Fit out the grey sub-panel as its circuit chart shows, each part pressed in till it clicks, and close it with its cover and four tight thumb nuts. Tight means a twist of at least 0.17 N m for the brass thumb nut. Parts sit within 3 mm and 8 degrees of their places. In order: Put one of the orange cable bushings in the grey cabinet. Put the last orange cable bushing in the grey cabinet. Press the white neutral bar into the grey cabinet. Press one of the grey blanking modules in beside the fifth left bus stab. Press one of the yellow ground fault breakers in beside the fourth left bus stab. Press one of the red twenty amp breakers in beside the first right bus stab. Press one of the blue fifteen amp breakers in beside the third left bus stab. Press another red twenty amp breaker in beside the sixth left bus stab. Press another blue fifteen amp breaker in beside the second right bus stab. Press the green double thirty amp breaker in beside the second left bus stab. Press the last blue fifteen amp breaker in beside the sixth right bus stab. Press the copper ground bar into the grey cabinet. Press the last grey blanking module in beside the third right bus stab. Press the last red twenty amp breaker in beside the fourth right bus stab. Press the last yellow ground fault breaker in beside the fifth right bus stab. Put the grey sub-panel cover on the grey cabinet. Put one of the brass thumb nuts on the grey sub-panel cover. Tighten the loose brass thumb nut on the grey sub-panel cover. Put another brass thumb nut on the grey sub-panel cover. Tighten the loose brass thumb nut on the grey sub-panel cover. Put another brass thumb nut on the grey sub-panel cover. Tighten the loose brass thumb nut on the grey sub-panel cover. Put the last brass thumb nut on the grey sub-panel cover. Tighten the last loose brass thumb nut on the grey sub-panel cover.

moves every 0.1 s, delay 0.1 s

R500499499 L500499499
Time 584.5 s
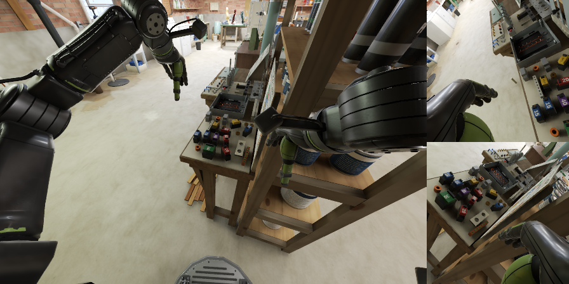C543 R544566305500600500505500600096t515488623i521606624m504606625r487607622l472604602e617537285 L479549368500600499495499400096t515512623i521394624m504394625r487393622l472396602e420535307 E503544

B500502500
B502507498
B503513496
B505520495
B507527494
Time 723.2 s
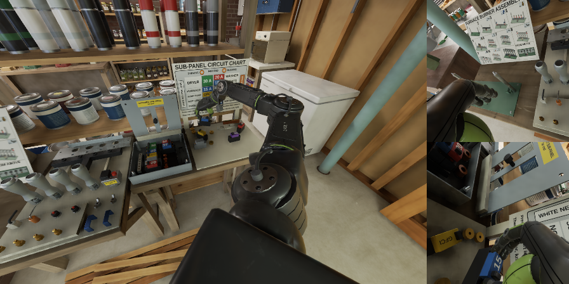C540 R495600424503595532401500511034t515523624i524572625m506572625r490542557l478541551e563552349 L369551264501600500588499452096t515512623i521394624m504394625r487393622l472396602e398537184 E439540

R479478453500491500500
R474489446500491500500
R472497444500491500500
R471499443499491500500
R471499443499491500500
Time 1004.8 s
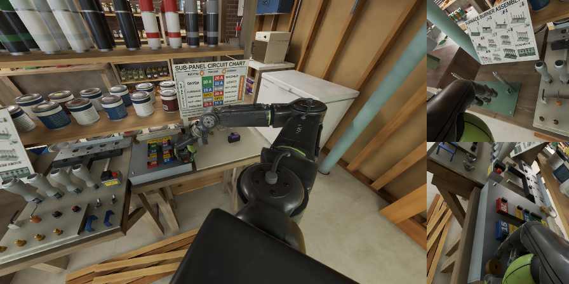C540 R477612356500600500400500503014t516527624i515569625m506544570r490541562l478541556e575551343 L369552265501600500588499452096t515512623i521394624m504394625r487393622l472396602e398537184 E439540

Rt485507500i514494500
Rt490508500i510493500
Rt500510499i502491499
Rt508513498i495487497
Rt512515497i492485495
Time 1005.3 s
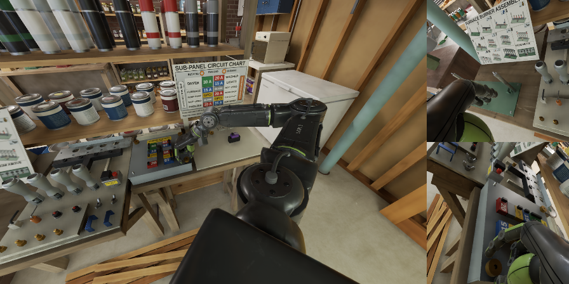C540 R477612356500600500400500503003t500535624i531561625m506544570r490541562l478541556e575551343 L369552265501600500588499452096t515512623i521394624m504394625r487393622l472396602e398537184 E439540

Rt513510499i494490497
hold
Rt513510498i495491496
Ri494490495
Rt512512496
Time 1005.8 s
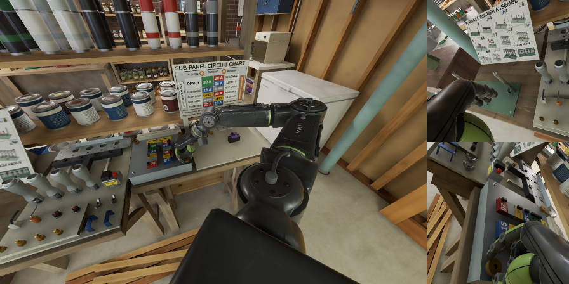C540 R477612356500600500400500503003t504534625i527559625m506544570r490541562l478541556e575551343 L369552265501600500588499452096t515512623i521394624m504394625r487393622l472396602e398537184 E439540

Rt512513496i495489496
Ri496489496
Rt511515495i496488495
Ri497488495
Rt500500499i499502500
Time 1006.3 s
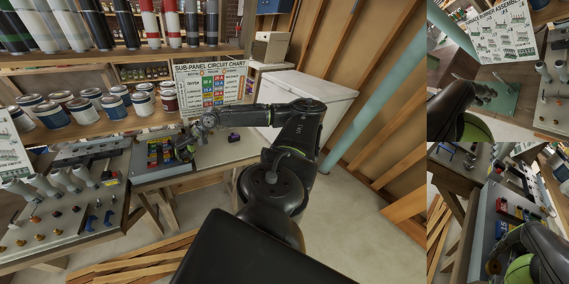C540 R477612356500600500400500503008t510531624i521563625m506544570r490541562l478541556e575551343 L369552265501600500588499452096t515512623i521394624m504394625r487393622l472396602e398537184 E439540

Rt498497499i501505500
Ri502505500
Rt497499500i504502500
Rt494502500i507498500
Rt492505500i508495500
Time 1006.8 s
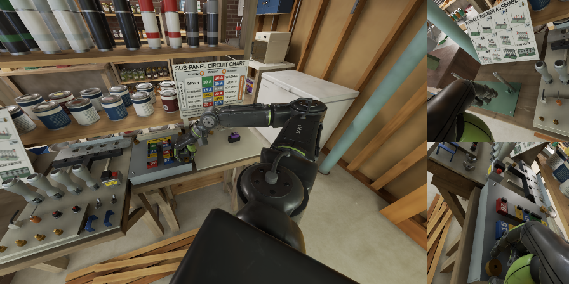C540 R477612356500600500400500503013t507528624i524568625m506544570r490541562l478541556e575551343 L369552265501600500588499452096t515512623i521394624m504394625r487393622l472396602e398537184 E439540

Rt493506500i507495500
Rt498507500i501493499
Rt506511500i496490498
Rt511514498i492486496
Rt514510499i494490497
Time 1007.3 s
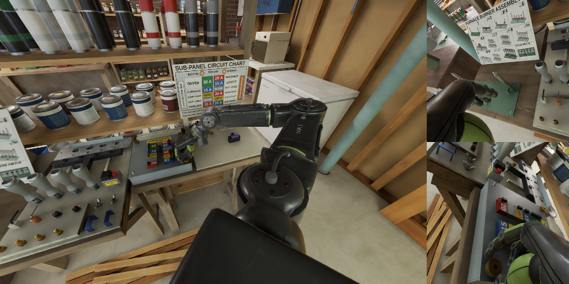C540 R477612356500600500400500503001t500536624i529559624m506544570r490541562l478541556e575551343 L369552265501600500588499452096t515512623i521394624m504394625r487393622l472396602e398537184 E439540

hold
hold
hold
Ri496490496
Rt512510498
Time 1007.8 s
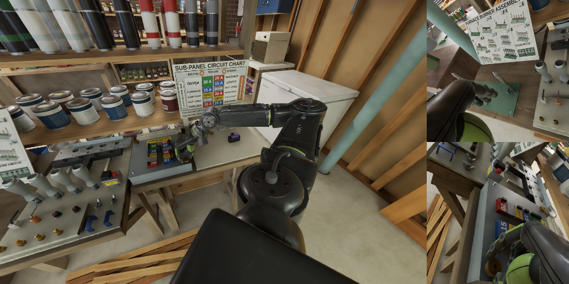C540 R477612356500600500400500503001t503535624i527559625m506544570r490541562l478541556e575551343 L369552265501600500588499452096t515512623i521394624m504394625r487393622l472396602e398537184 E439540

hold
Ri495490496
hold
Rt509514497i495488496
Rt505509498i499493497
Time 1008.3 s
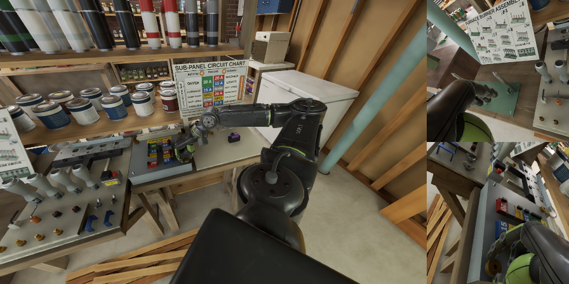C540 R477612356500600500400500503003t503534624i526559625m506544570r490541562l478541556e575551343 L369552265501600500588499452096t515512623i521394624m504394625r487393622l472396602e398537184 E439540

Rt499502499i503501499
Rt497498500i504504500
Rt500496500i501506500
Rt505494500i495507500
Rt511494500i490506500
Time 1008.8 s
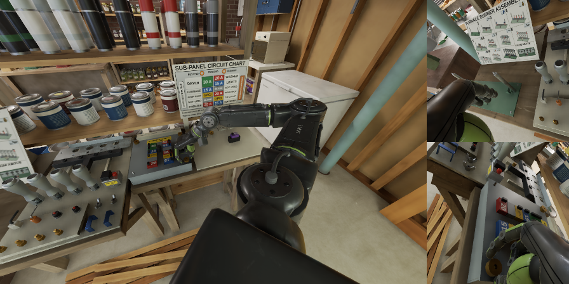C540 R477612356500600500400500503006t501533624i529563625m506544570r490541562l478541556e575551343 L369552265501600500588499452096t515512623i521394624m504394625r487393622l472396602e398537184 E439540

Rt512495500i488504500
Rt498501500i501499500
Rt500499501i500499501m500499503r500500502l500500502
Rt504498501i497500501m500499505r500498503
Rt507497500r500499503
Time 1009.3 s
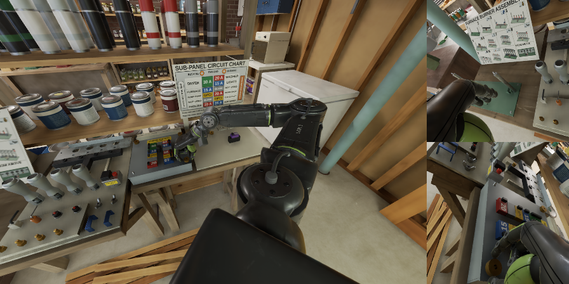C540 R477612356500600500400500503013t508528624i522568625m506544571r490541562l478541556e575551343 L369552265501600500588499452096t515512623i521394624m504394625r487393622l472396602e398537184 E439540

R500500499r500500502
R500502499i498500500l500499501
R501503499t500499500r500500501
hold
Rl501500501
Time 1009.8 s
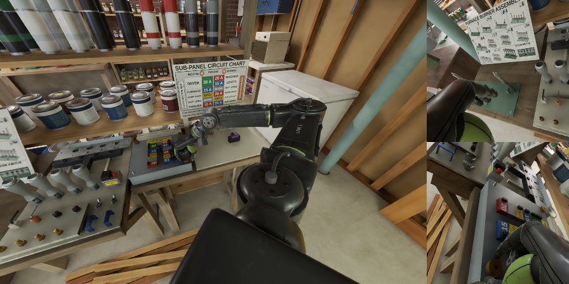C540 R477613356499600500400499503016t515525624i515568626m506543575r490540566l478540558e575551343 L369552265501600500588499452096t515512623i521394624m504394625r487393622l472396602e398537184 E439540

hold
R501501499l501499501
R501500499
R501498499t500503500i500497500
R501497499t500505500i500494500
R501497499t500505500
Rt500505500i500499500
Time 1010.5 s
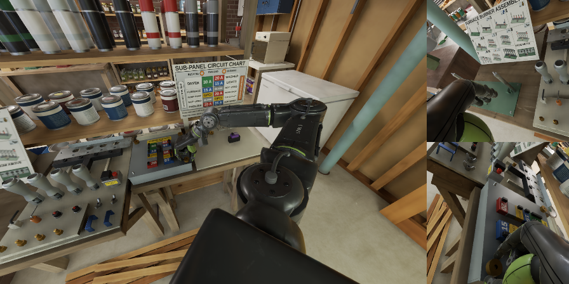C540 R477612356500600500400500503013t515527624i515566626m506543575r490540566l479539560e575551343 L369552265501600500588499452096t515512623i521394624m504394625r487393622l472396602e398537184 E439540

Rt500508498i501490497m500500499r500500499l500500499
Rt502519493i504478492m500500497r500500497l500500498
Rt503529488i506468486l501500497
Rt504530487i506468485m500500497r500500497
Ri505468485m500500497r500500497l501501497
R501498500500504500500m500500497r500500497
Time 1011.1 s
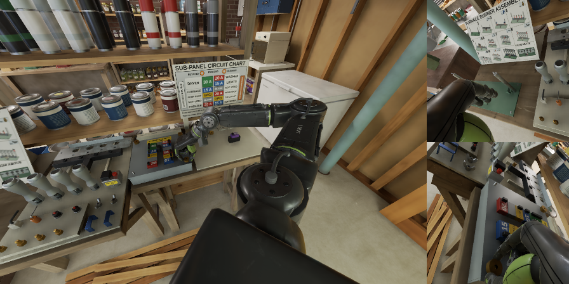C540 R477612356500600500400500503008t515531624i515564625m507544572r490540563l479539557e575551343 L369552265501600500588499452096t515512623i521394624m504394625r487393622l472396602e398537184 E439540

R501498500500508500500t502529488i506469486m500500497r500500497l500500498
R501498500500513500500t500522492i503475490m500500497r500500497l500500498
R501498500500518499500t502524491i504473489m500500497l500500498
R501499501501520499500t503528489i506470487m500500497r500501498l500501498
R501499501501521500500t504529487i506468485m500500497r500501498l500501498
